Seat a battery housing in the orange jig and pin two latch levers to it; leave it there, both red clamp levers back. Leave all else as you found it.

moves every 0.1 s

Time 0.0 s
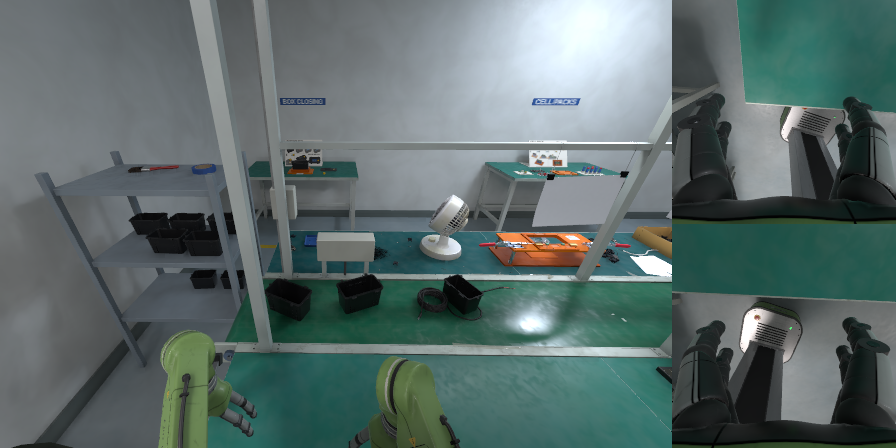C528 R526668314498600501600502505126t518426647i518574647m482574647r482426647e547625241 L432674333501600501600499505126t518574647i518426647m482426647r482574647e454630261 E516528

R500499499 L500499499
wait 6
B502500498
B508500489
B518500475
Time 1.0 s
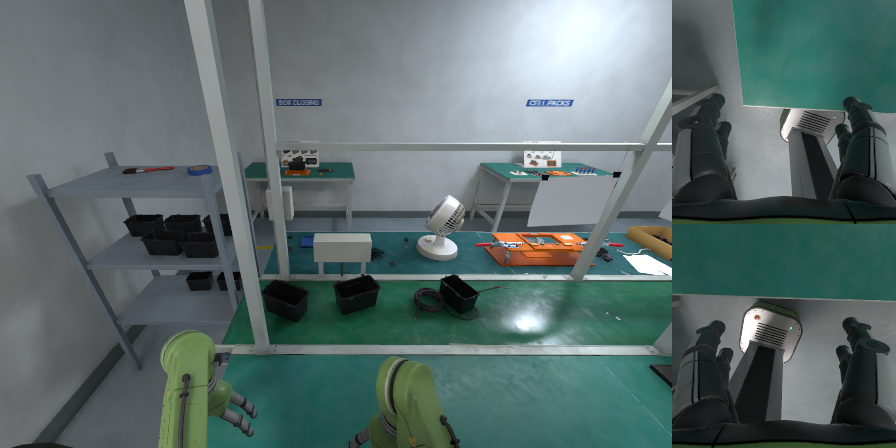C528 R526668315499600502600501505126t518426647i518574647m482574647r482426647e547626242 L432674333502600502600498505126t518574647i518426647m482426647r482574647e454630261 E516528

R502501501 B528500461
B537500448
B545500438
B550499431
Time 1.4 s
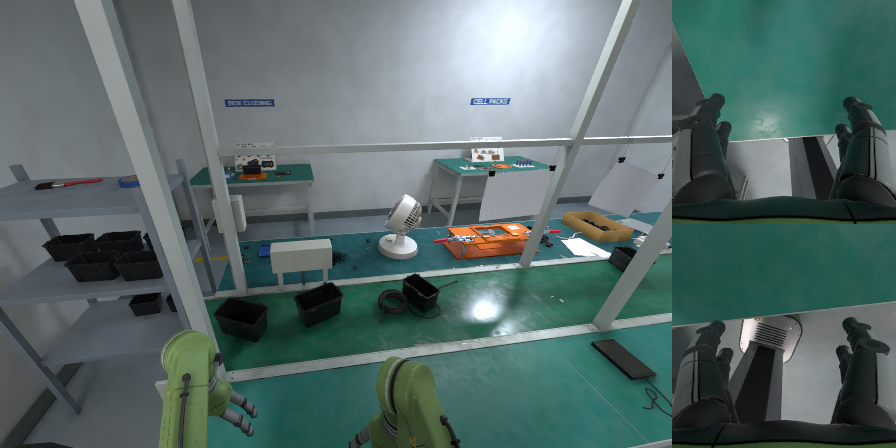C528 R527668314499600501600501505126t518426647i518574647m482574647r482426647e546625240 L432674333501600501600498505126t518574647i518426647m482426647r482574647e453630257 E516528

B552498428
B552498427
B551499429
B547499435
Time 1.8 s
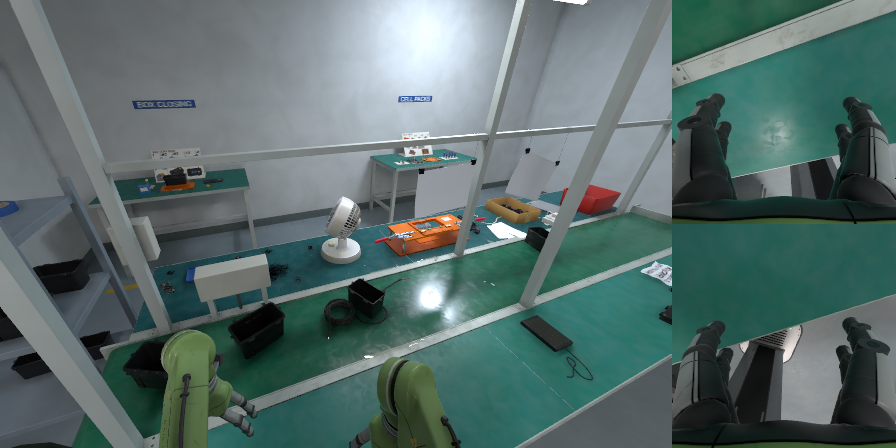C528 R526669313498600501600502505126t518426647i518574647m482574647r482426647e546625239 L432674332501600501600499505126t518574647i518426647m482426647r482574647e452630256 E516528

Le500510501 B540499444
B532499455
Le500511502 B523500468
B512500483
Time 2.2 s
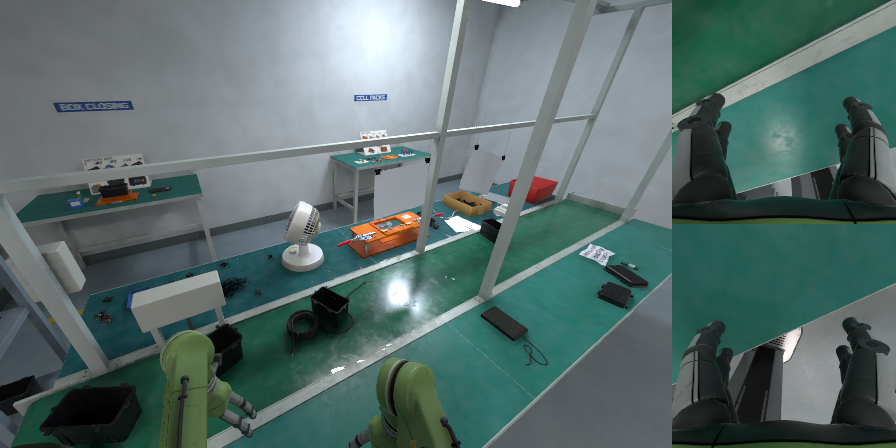C528 R526669312498600501600502505126t518426647i518574647m482574647r482426647e546625239 L432674331501600501600499505126t518574647i518426647m482426647r482574647e453631259 E516528

hold
hold
hold
hold
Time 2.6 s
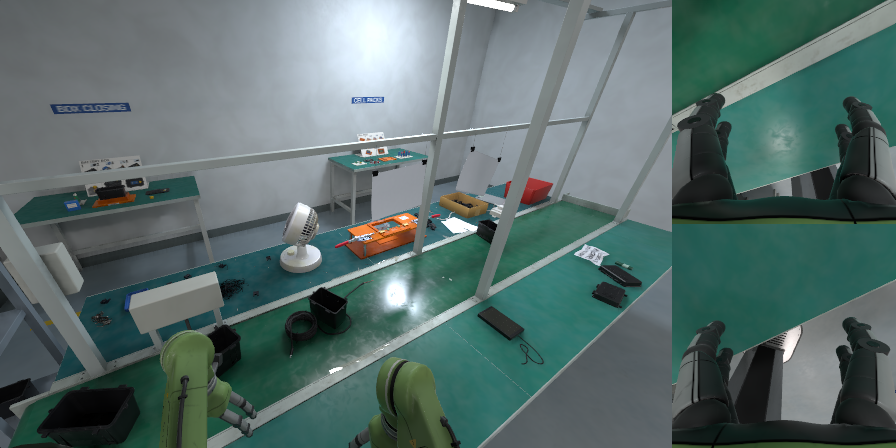C528 R526668314498600502600501505126t518426647i518574647m482574647r482426647e547625242 L432674333501600501600499505126t518574647i518426647m482426647r482574647e454632262 E516528

hold
hold
hold
hold
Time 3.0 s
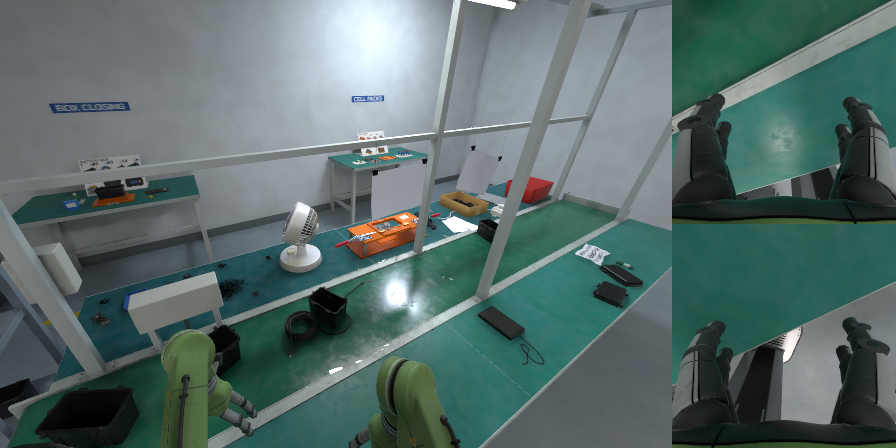C528 R526669313498600501600502505126t518426647i518574647m482574647r482426647e547625241 L432674332501600501600499505126t518574647i518426647m482426647r482574647e454632261 E516528

hold
hold
R503500501501500499500
R506501503501500498500
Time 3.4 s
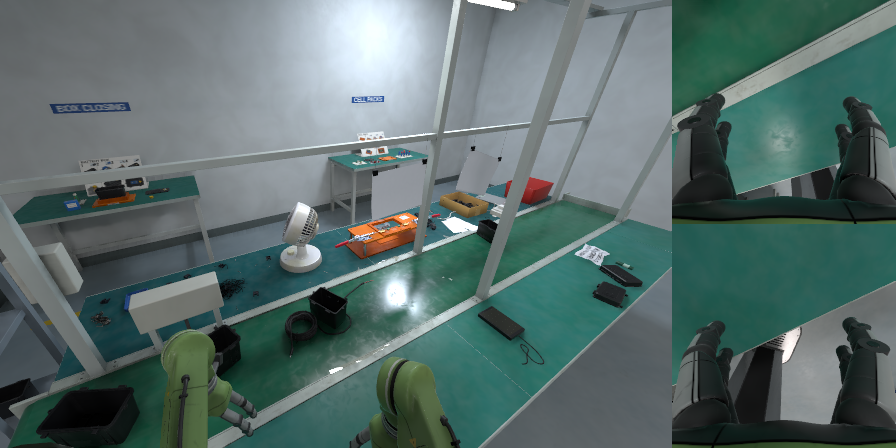C528 R527669314499600502600501505126t518426647i518574647m482574647r482426647e547626241 L432674333501600501600499505126t518574647i518426647m482426647r482574647e454632261 E516528

R509500505502500497500
R514500507504500495500
R518500509505500494500
R521500511506499493500
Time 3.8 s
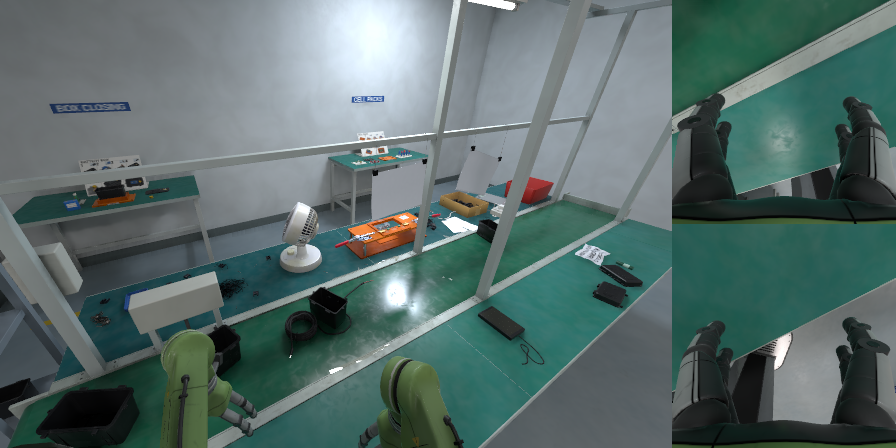C528 R534669318507600507600493505126t518426647i518574647m482574647r482426647e547626241 L432674333501600501600499505126t518574647i518426647m482426647r482574647e454632261 E516528

R525499514507499491500e501501499
R529498516508499489500e501500499
R532496517509499488500e502501498
R535494518509499486500e502502498
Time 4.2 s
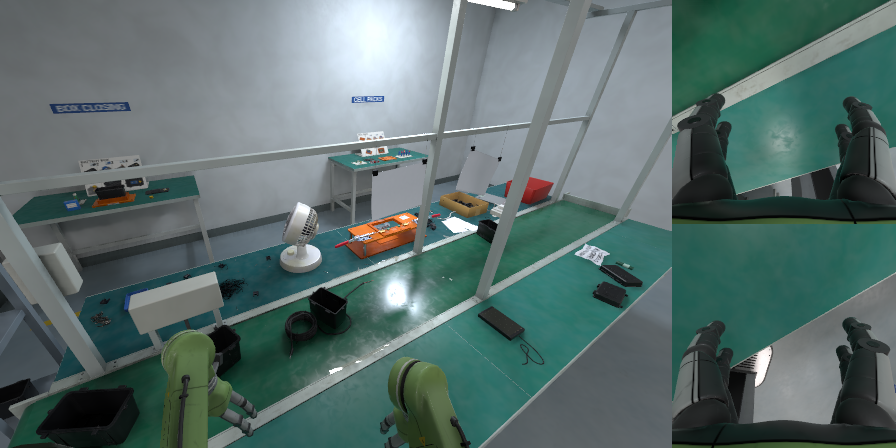C528 R545668325520596517598479505126t518426647i518574647m482574647r482426647e548627241 L432675333501600501600499505126t518574647i518426647m482426647r482574647e454632261 E516528

R539491519510499484500e502502498
R541488520511498483500e502501497
R543484521511497482500e502502497
R545480521511497480500e502502498
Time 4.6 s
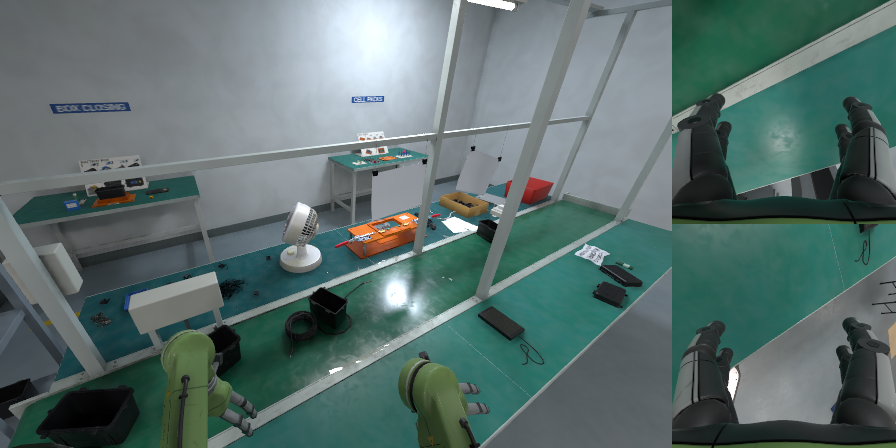C528 R566662336544583533588452503126t518426647i518574647m482574647r482426647e549627241 L432674333501600501600499505126t518574647i518426647m482426647r482574647e454632261 E516528

R545476521512496479500e502503497
R544471520512495477500e502503496
R543467520511495476500e502503497
R541463519511494475500e502502497
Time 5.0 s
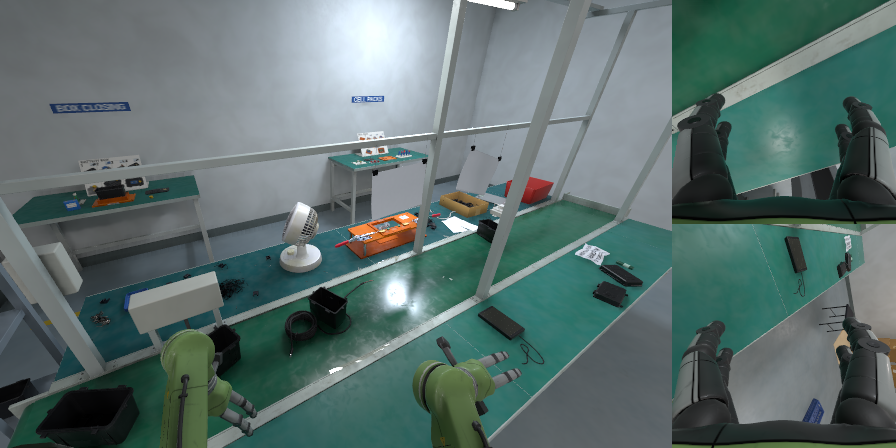C528 R585648346565558549567426499126t518426647i518574647m482574647r482426647e550627240 L432674333501600501600499505126t518574647i518426647m482426647r482574647e454632261 E516528

R537459518511493473500
R532457517510492472500
R526455516508490471500
R520454516507489470500e503503496
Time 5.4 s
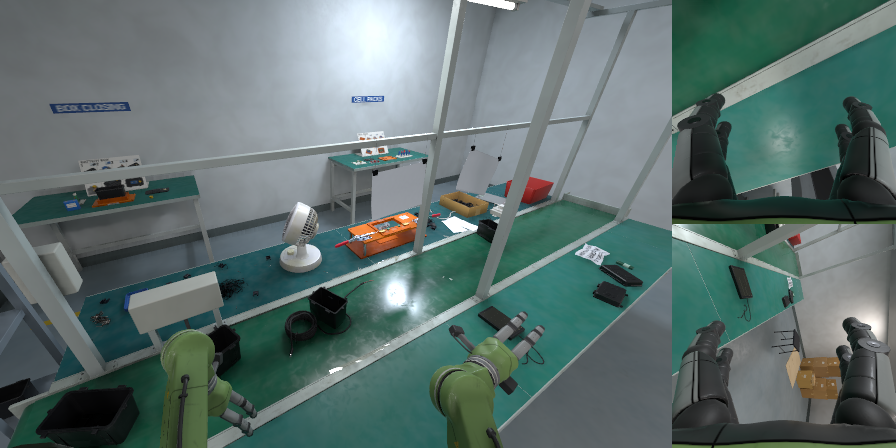C528 R598629354574522563533406495126t518426647i518574647m482574647r482426647e551630239 L432674333501600501600499505126t518574647i518426647m482426647r482574647e454632261 E516528

R514456515506489470500e503502496
R506458514504487470500e502503496
R498463513501486469500e502504495
R492469513499485468500e502504495
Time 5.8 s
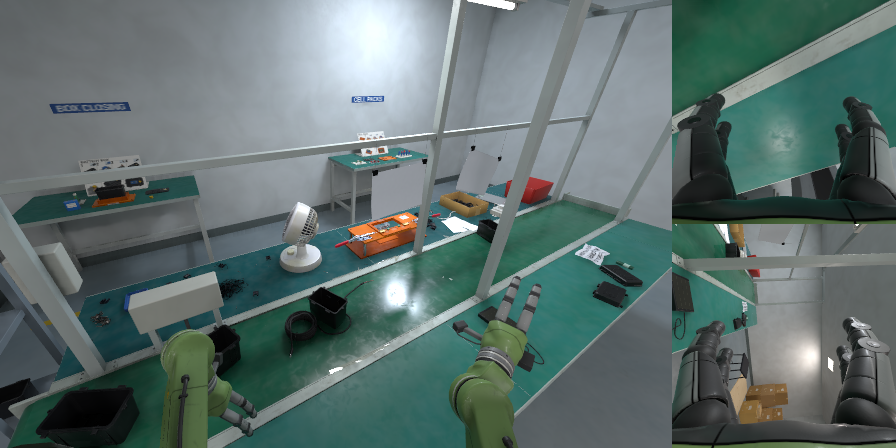C528 R600611361563489577490401494126t518426647i518574647m482574647r482426647e552630237 L432674333501600501600499505126t518574647i518426647m482426647r482574647e454632261 E516528

R486477513497484468500e502504495
R480486512495483469500
R476497511492483469500
R474508510489482470500
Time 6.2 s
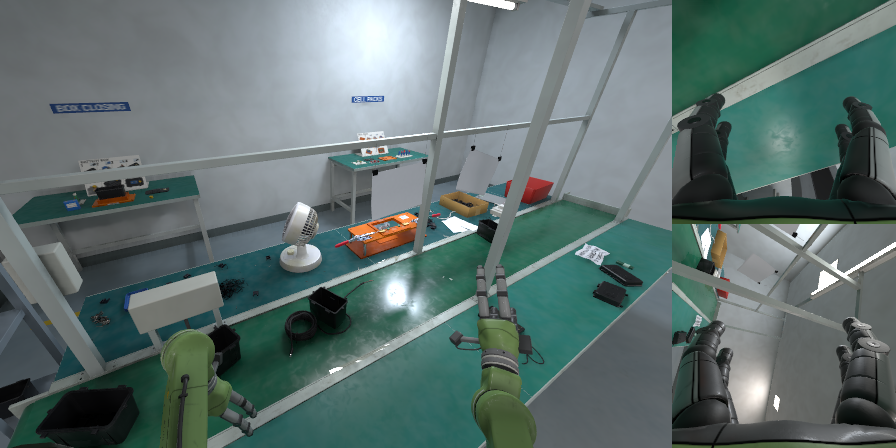C528 R590607367534475591448415496126t518426647i518574647m482574647r482426647e553632236 L432674333501600501600499505126t518574647i518426647m482426647r482574647e454632261 E516528

R474519507486482471500
R475531503483482472500e501501495
R477542499480482474500e501502496
R482552494477482477500e502504497
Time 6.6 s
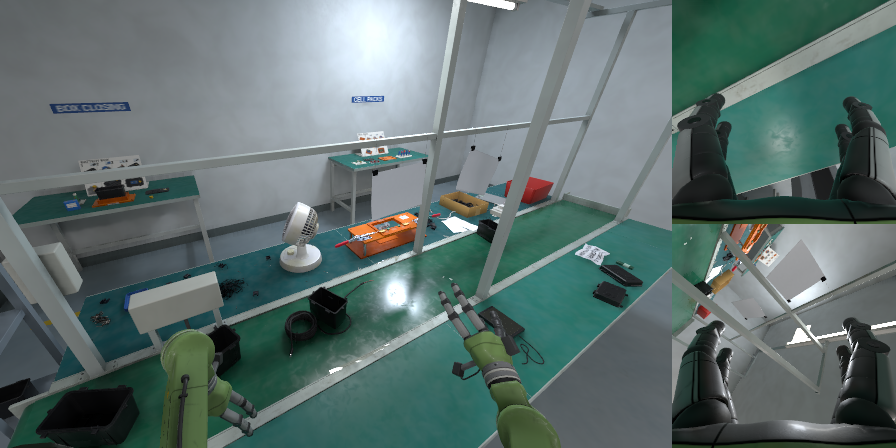C528 R579622369502493600419441497126t518426647i518574647m482574647r482426647e553633234 L432674333501600501600499505126t518574647i518426647m482426647r482574647e454632261 E516528

R488557488475483483500e502505498 Le500500500
R495557482473486492500e502504500 Le500498500
R504550479472491504500
R511535481475499515500
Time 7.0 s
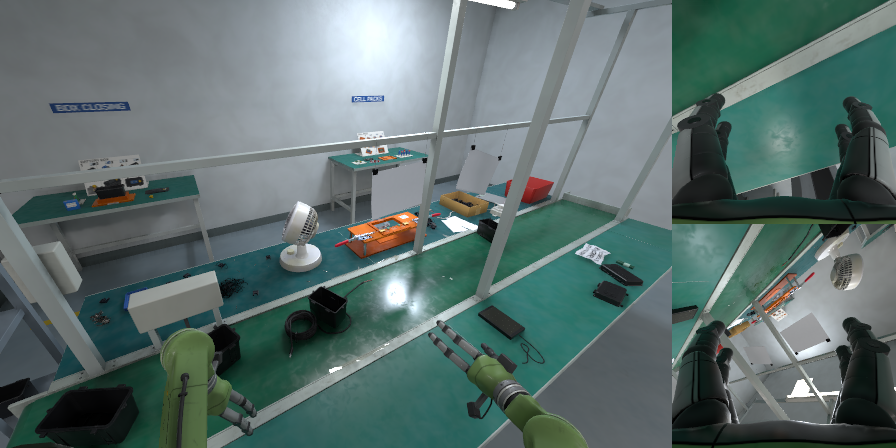C528 R578645361485531594417445505126t518426647i518574647m482574647r482426647e554633233 L432673333501600501600499505126t518574647i518426647m482426647r482574647e454631261 E516528

R513519486480507522500
R513507491484511525500
R513499494487514526500
R514495496489516526500
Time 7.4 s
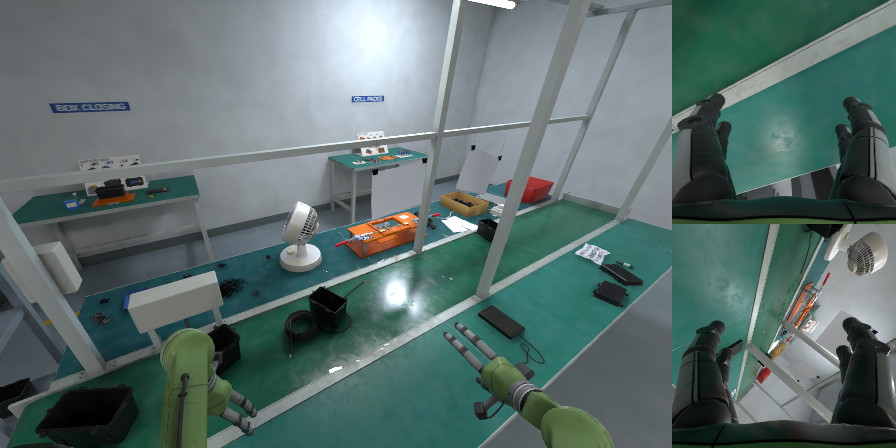C528 R583648358486545588446422532126t518426647i518574647m482574647r482426647e555627235 L432673333501600501600499505126t518574647i518426647m482426647r482574647e454631261 E516528

R514494496490517526500
R514492496492518526500
R514492496492519526500
R514492496493519525500
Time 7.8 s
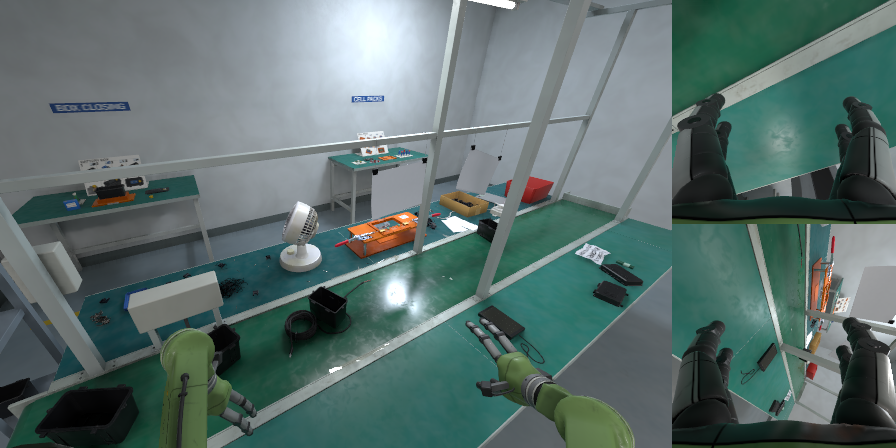C528 R590646356490552585490415551126t518426647i518574647m482574647r482426647e557622237 L432673333501600501600499505126t518574647i518426647m482426647r482574647e454631261 E516528

R515492495493520524500
R515492495494520524500
R515492495495520523500
R515492494495520522500
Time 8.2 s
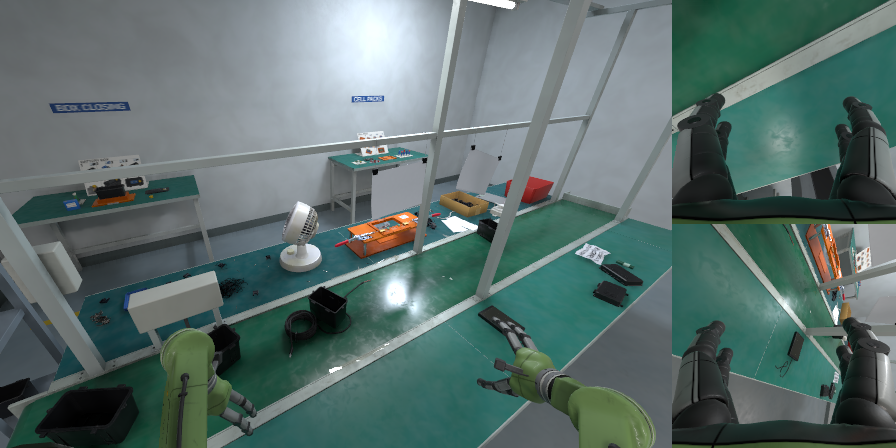C528 R596643354496557582535424554126t518426647i518574647m482574647r482426647e558621238 L432673333501600501600499505126t518574647i518426647m482426647r482574647e454631261 E516528

R515493493496521521500
R514493493496521520500
R514493494497520519500
R514492494498520518500
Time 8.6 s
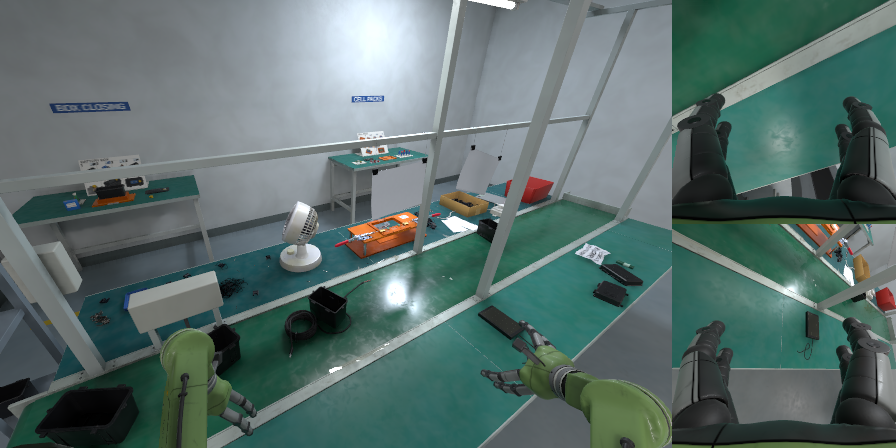C528 R603640352503561579571443541126t518426647i518574647m482574647r482426647e559620240 L432673333501600501600499505126t518574647i518426647m482426647r482574647e454631261 E516528

R514493493498519517500
R514493493498519516500
R513493493499518515500
R512493493500518514500
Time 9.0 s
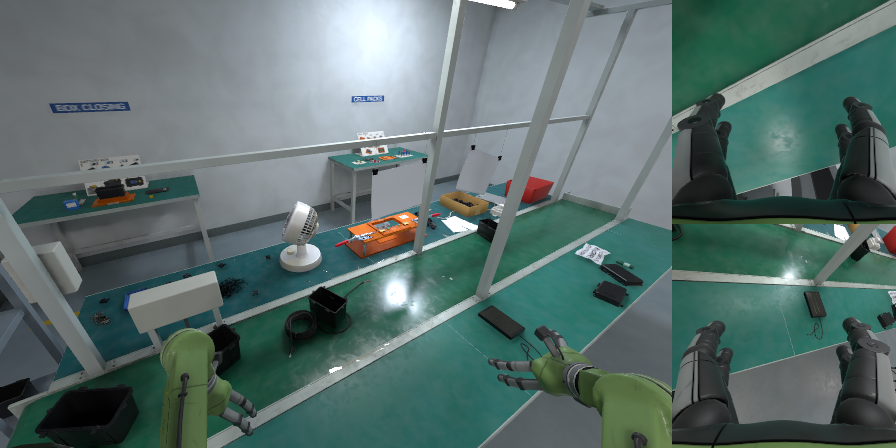C528 R609637349510564576591463519126t518426647i518574647m482574647r482426647e561620241 L432673333501600501600499505126t518574647i518426647m482426647r482574647e454631261 E516528

R511494492500517513500
R510494493500516512500
R510494494500515511500
R510494494501514510500
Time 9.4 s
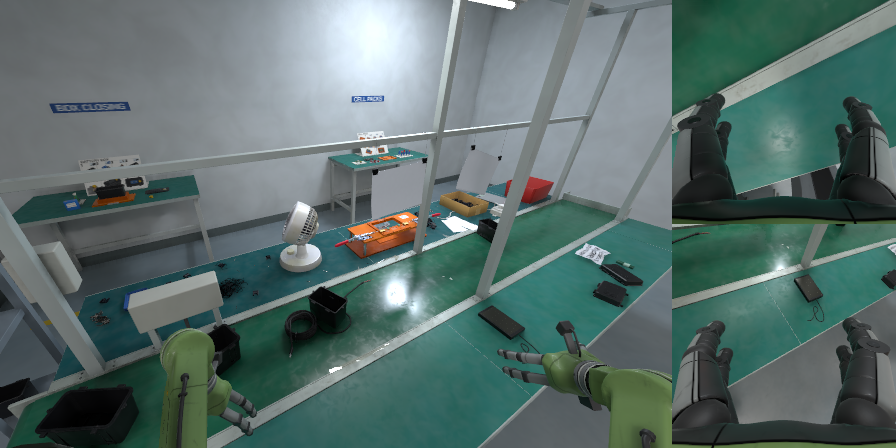C528 R614635347516566573598480497126t518426647i518574647m482574647r482426647e562619242 L432673333501600501600499505126t518574647i518426647m482426647r482574647e454631261 E516528

R509495494501513509500
R508496494501512508500
R507496494501510507500
R506496495501509506500
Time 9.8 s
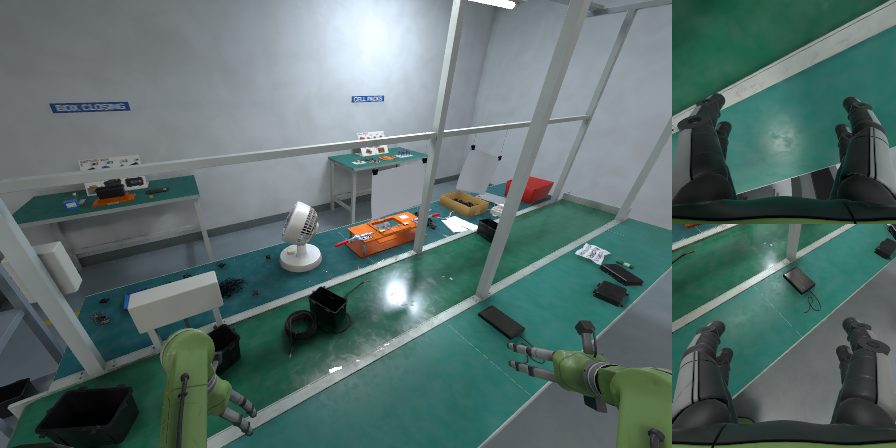C528 R618633344520567571598492480126t518426647i518574647m482574647r482426647e562619242 L432673333501600501600499505126t518574647i518426647m482426647r482574647e454631261 E516528

R505496496501508506500
R504497497501507505500
R503497497500505503500
R502498497500504502500
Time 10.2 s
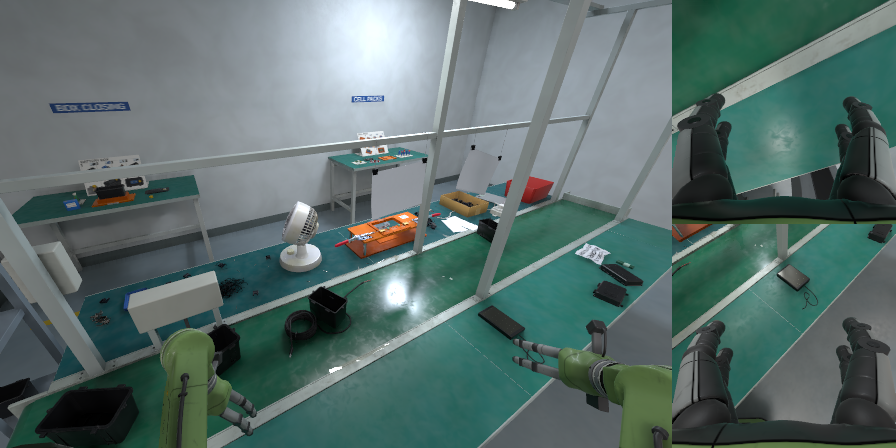C528 R619632343522568570596499471126t518426647i518574647m482574647r482426647e563619242 L432673333501600501600499505126t518574647i518426647m482426647r482574647e454631261 E516528

R501498498500503502500
hold
R500499499
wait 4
R500499498
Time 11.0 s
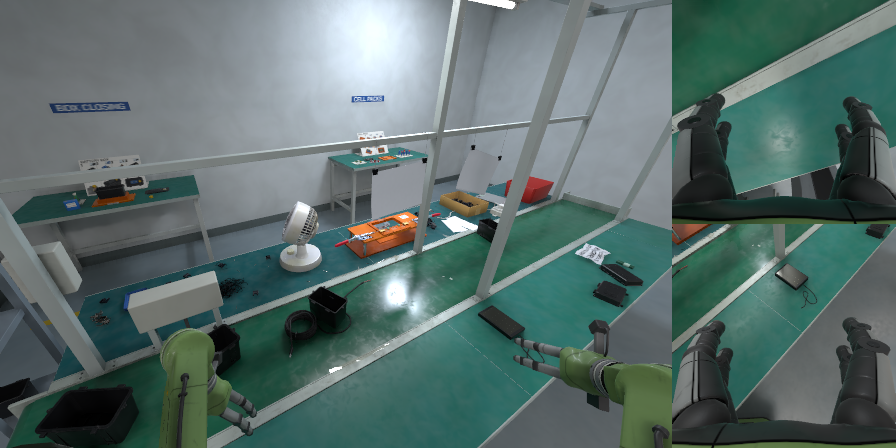C528 R620632343523569569595500469126t518426647i518574647m482574647r482426647e563618242 L432673333501600501600499505126t518574647i518426647m482426647r482574647e454631261 E516528

hold
hold
R496499501e499505501 L495500515e500499500
R491499503e499507502 L489499532
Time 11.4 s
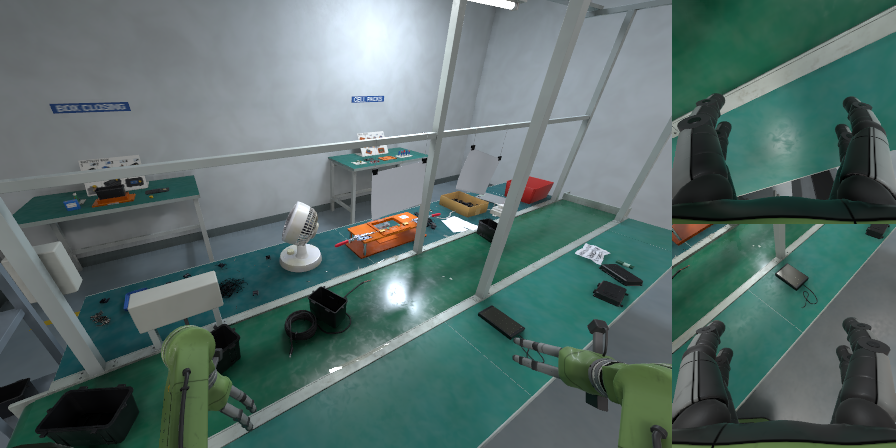C528 R619632344523568569595500469126t518426647i518574647m482574647r482426647e563619243 L430673337501600502600499505126t518574647i518426647m482426647r482574647e453630263 E516528

R488499506 L483497543
R486499508 L478494546502501500500
R485499508501500500500 L472487535510508497500
R484499508 L466479522519515495500
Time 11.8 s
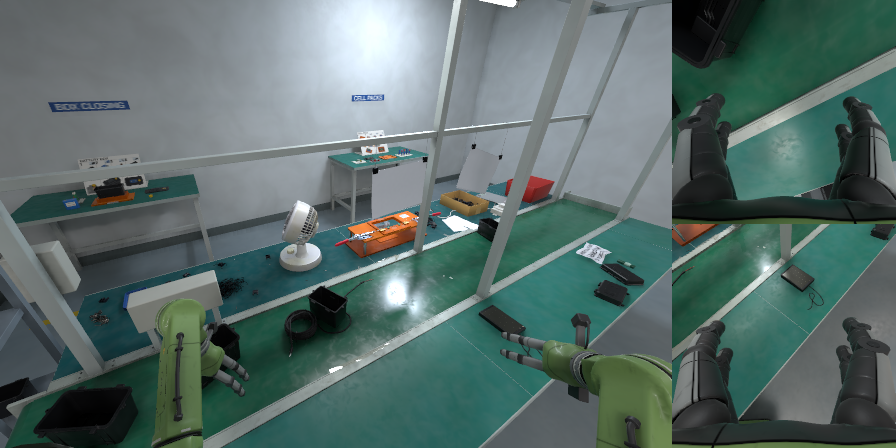C528 R613632346523568569595500469126t518426647i518574647m482574647r482426647e561620242 L420669353505599509600495496126t518574647i518426647m482426647r482574647e446627278 E516528

R483498506 L461474514524518494500
R483498505 L460475513524519493500
R484499507 L463483519523520493500
R484500509 L466491526523519494500
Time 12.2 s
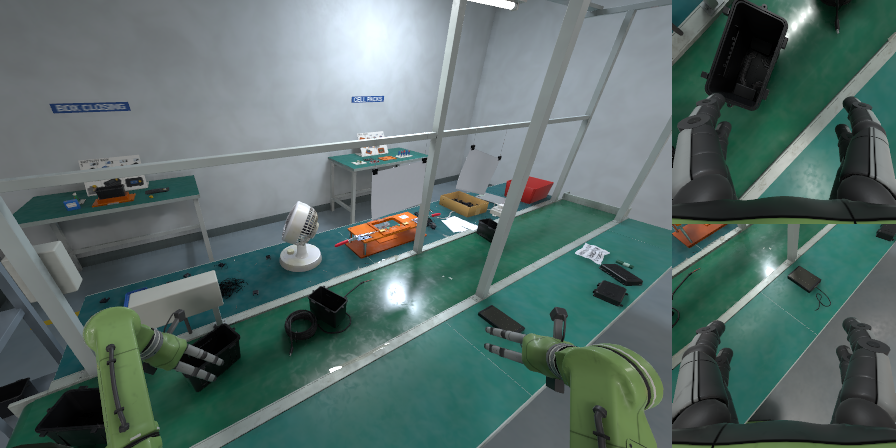C528 R606631351523568570595500469126t518426647i518574647m482574647r482426647e560620244 L404660363523590538593491465126t518574647i518426647m482426647r482574647e437628281 E516528

R486500508 L469499531524519494500
R489500506 L472505532523519493500
R491499503 L477507529520515494500
R493499502 L484507524516511496500
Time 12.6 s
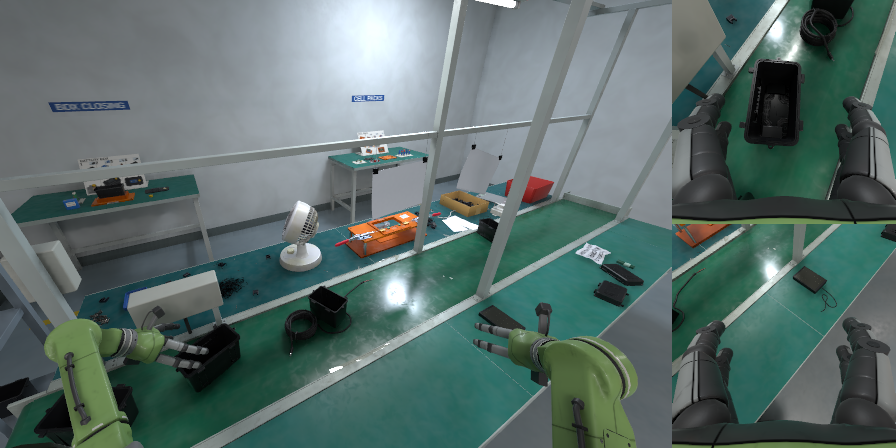C528 R601631353523568570595500469126t518426647i518574647m482574647r482426647e559620244 L394662376543572555581497441126t518574647i518426647m482426647r482574647e423627287 E516528

Re502520509 L492504513510506498500e487507509
R501500499
Re502517507
Re502515506
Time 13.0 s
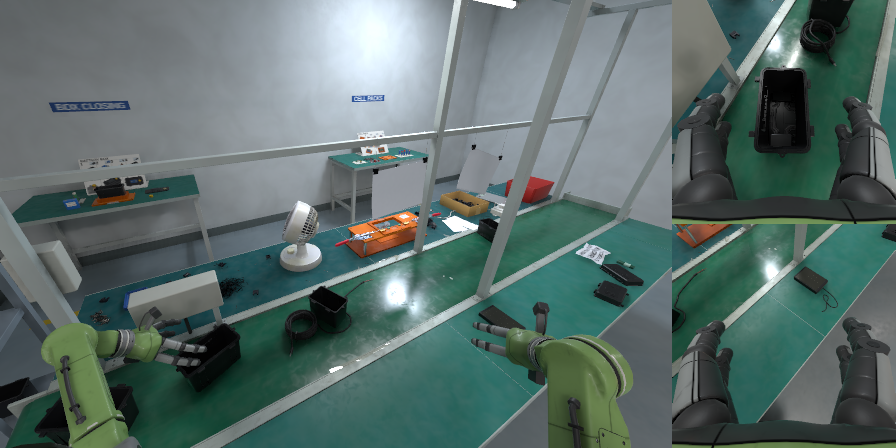C528 R600631353523568570595500469126t518426647i518574647m482574647r482426647e559622246 L393663379545568557579500438126t518574647i518426647m482426647r482574647e419629290 E516528

hold
hold
hold
hold
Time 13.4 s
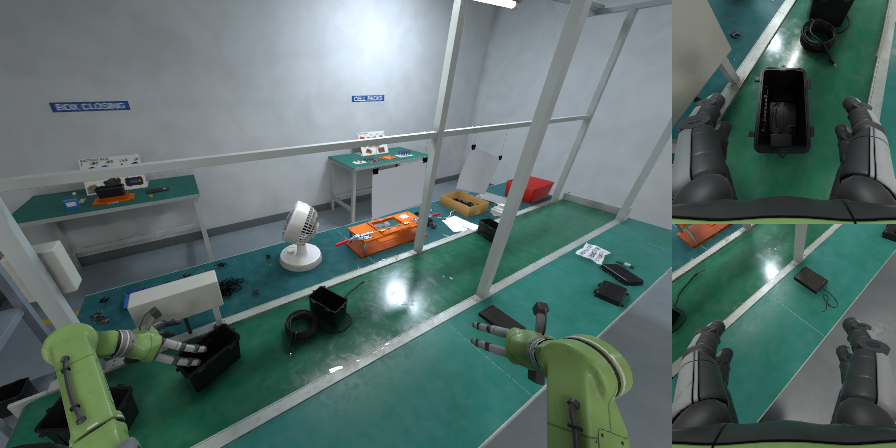C528 R600631353523568570595500469126t518426647i518574647m482574647r482426647e560624246 L393663379545568558579500438126t518574647i518426647m482426647r482574647e419629289 E516528

hold
R502500498 L502498498
hold
L501499499
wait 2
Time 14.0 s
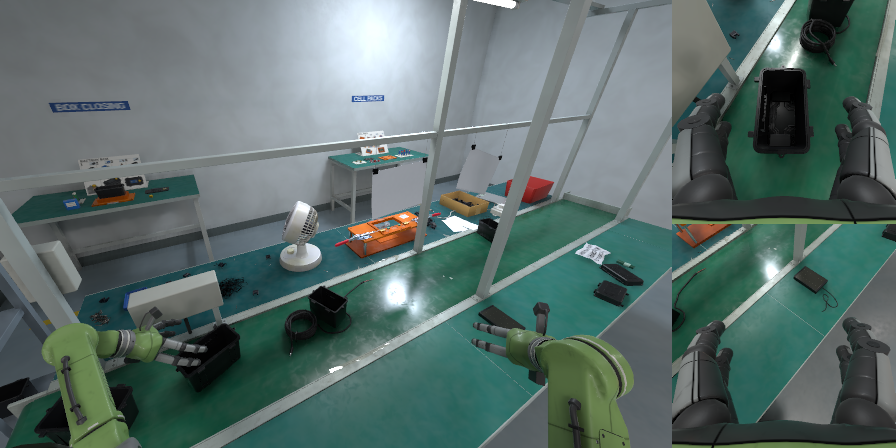C528 R601631353523568570595500469126t518426647i518574647m482574647r482426647e559624246 L393663379545568558579500438126t518574647i518426647m482426647r482574647e419629289 E516528

L507511507t500495500i500505500m500505500r500495500
L513524516
L516529520t500496500i500505500m500505500r500495500
L515528519500499501500t500498501i500503501m500503501r500497501
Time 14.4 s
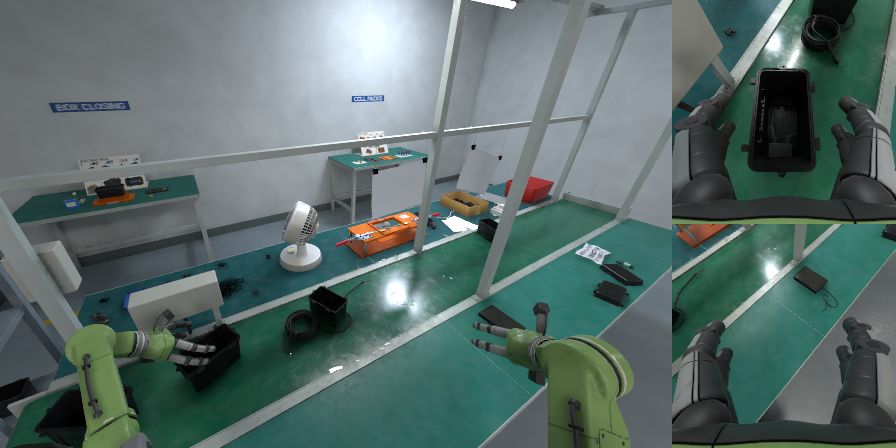C528 R601631353523568570595500469126t518426647i518574647m482574647r482426647e560624246 L397671385546568557579499438122t518569647i518431647m482431647r482569647e421631292 E516528

L513522516t500490503i500516504m500516504r500484504
L510515511t500499500i500501500m500501500r500499500
L505507505t500495501i500510502m500510502r500490502
Lt500504498i500493497m500493497r500507497
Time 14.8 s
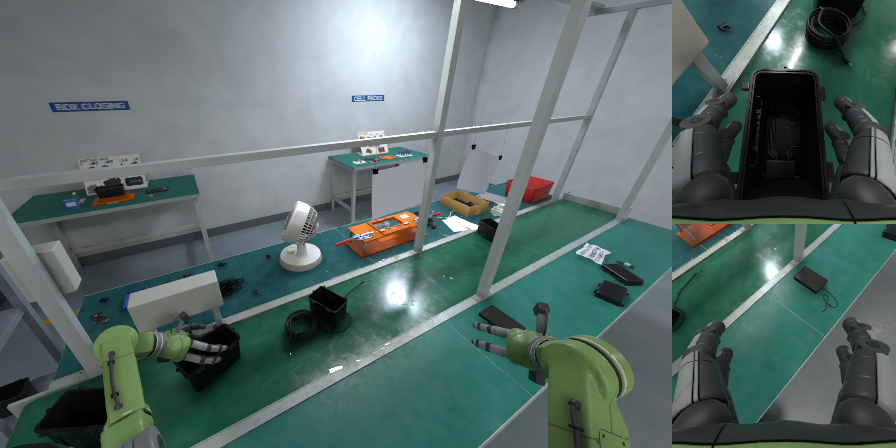C528 R601631353523568570595500469126t518426647i518574647m482574647r482426647e559624246 L401678390545568557579500439109t518564648i518439649m482439649r482561649e422632295 E516528

L501499499i500494498m500494498r500506498
hold
Lt500496499i500500499m500500499r500500499
Lt500489500i500508500m500508500r500492500
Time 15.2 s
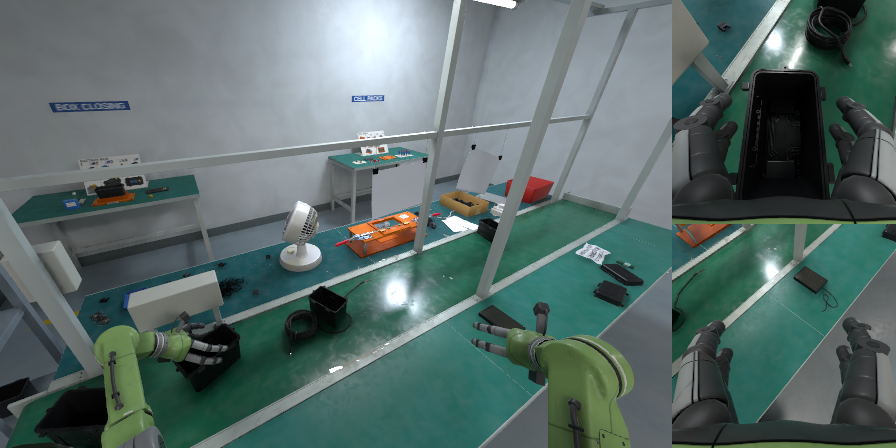C528 R601631353523568570595500469126t518426647i518574647m482574647r482426647e560624246 L401678390545568558579500439115t518566647i518434647m482434647r482566647e422632295 E516528

Lt500486500i500511500m500511500r500489500
Li500511500m500511500r500489500
Li500511500m500511500r500489500
Lt500497500i500511500m500499500r500502500
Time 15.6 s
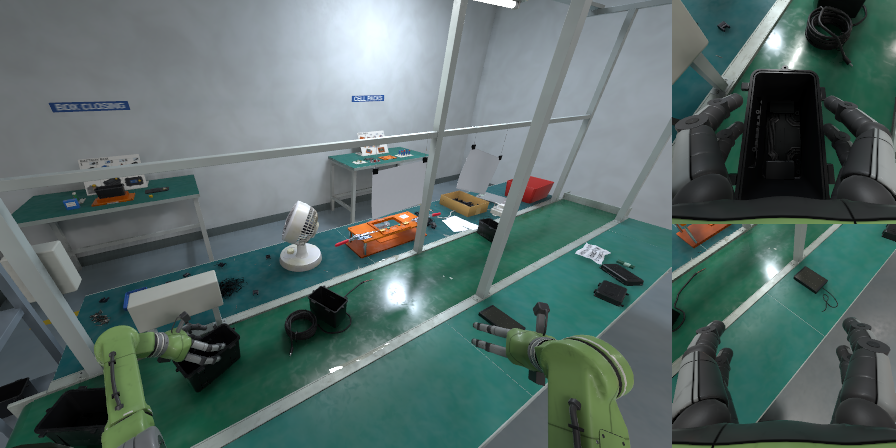C528 R601631353523568570595500469126t518426647i518574647m482574647r482426647e560624246 L401679390545568558579500439088t518552647i518448647m482444647r482557647e422632295 E516528

Lt500496500i500509500m500498500
Lt500494500i500504500
Lt500493500i500503500
Lt500499500i500509499m500511501r500489501
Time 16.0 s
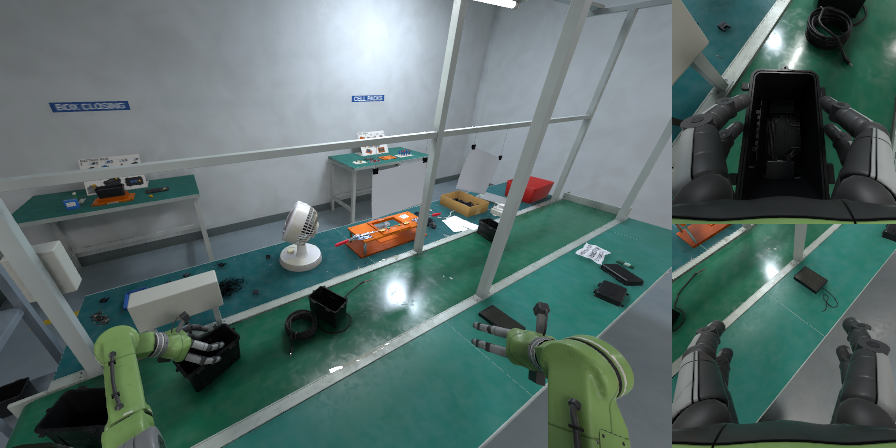C528 R601631353523568570595500469126t518426647i518574647m482574647r482426647e560624246 L401678390545568558579500439075t518547647i518455647m482442647r482559647e422632295 E516528

Lt500505500i500501500m500502500r500498500
Lt500502500i500499500m500499500r500501500
hold
Lt500498500
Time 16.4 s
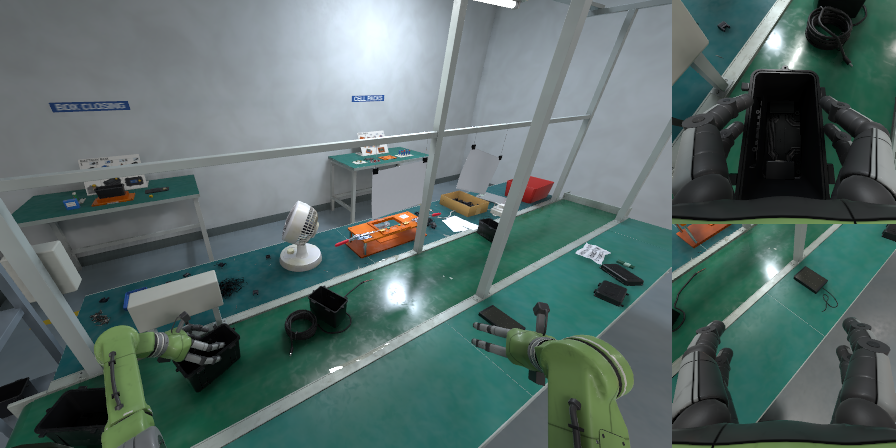C528 R601631353523568570595500469126t518426647i518574647m482574647r482426647e560624246 L401679390545568558579500439073t518546647i518457647m482442647r482559647e422632295 E516528

Lt500498500
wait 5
Li500507500m500508501r500493501
Lt500489499i500522497m500524501r500477501
Lt500500499i500498500m500499500r500501500
Lt500502500
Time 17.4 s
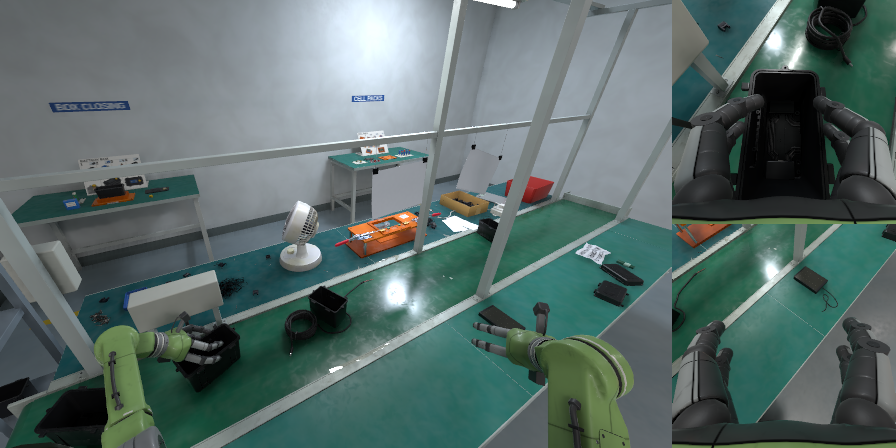C528 R601631353523568570595500469126t518426647i518574647m482574647r482426647e560624246 L401679390545568558579500439054t518540646i518470646m482444647r482556647e422632295 E516528

Lt500499501i500500501m500502500r500499500
Lt500486499i500524496m500519501r500481501
Lt500476495i500538489m500535498r500465498
Lt500477494i500534487m500540496r500460496
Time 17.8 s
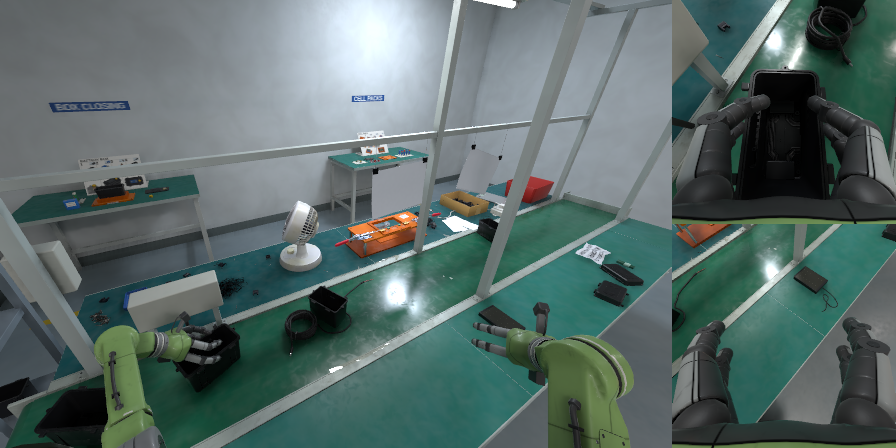C528 R601631353523568570595500469126t518426647i518574647m482574647r482426647e560624246 L401679390545568558579500439041t518533646i518476645m482444647r482556647e422632295 E516528

Lt500514502i500474504m500515499r500485499
Lm500517499r500483499
Lm500519499r500480499
Lm500522499r500477499
